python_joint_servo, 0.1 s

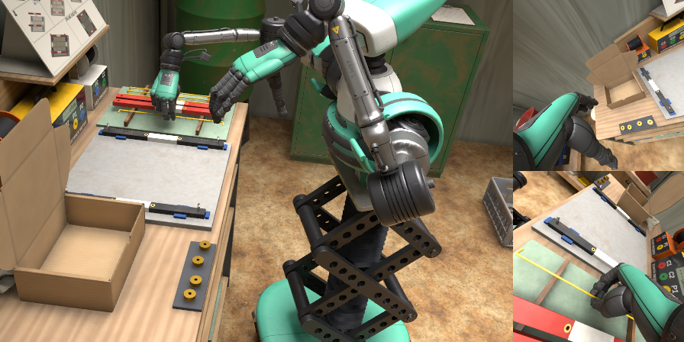R joints 87 70 -79 87 109 -74 -57, 515 -345 904, -5 -16 -99, 33 93 -16, 1, tips 15 37 124, 23 53 125, 6 54 125, -10 40 62, -21 39 56. L joints 116 67 -48 104 88 -114 34, 413 323 1268, 0 0 -100, -100 0 0, 96, tips 15 12 123, 21 -106 124, 4 -106 125, -13 -107 122, -28 -104 102. Torso joints 221. Base. Camera 589 1151 1701, -20 -81 -55, -98 18 9
right.servo_j([1.524, 1.215, -1.382, 1.520, 1.896, -1.285, -0.996])
right.gripper.move(0.001)
right.move_thumb(0.015, 0.037, 0.124)
right.move_index(0.023, 0.053, 0.125)
right.move_middle(0.006, 0.054, 0.125)
right.move_ring(-0.010, 0.040, 0.062)
right.move_little(-0.021, 0.039, 0.056)
left.servo_j([2.027, 1.165, -0.846, 1.813, 1.534, -1.995, 0.593])
left.gripper.move(0.096)
left.move_thumb(0.015, 0.012, 0.123)
left.move_index(0.021, -0.106, 0.124)
left.move_middle(0.004, -0.106, 0.125)
left.move_ring(-0.013, -0.107, 0.122)
left.move_little(-0.028, -0.104, 0.102)
torso.move(0.221)
base.move(0.000, 0.000, 0.000)

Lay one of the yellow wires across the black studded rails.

right.servo_j([1.604, 1.149, -1.458, 1.529, 1.758, -1.362, -0.894])
right.gripper.move(0.000)
right.move_thumb(0.016, 0.040, 0.124)
right.move_index(0.023, 0.051, 0.125)
right.move_ring(-0.010, 0.040, 0.063)
left.servo_j([2.022, 1.169, -0.847, 1.817, 1.535, -1.991, 0.594])
torso.move(0.222)
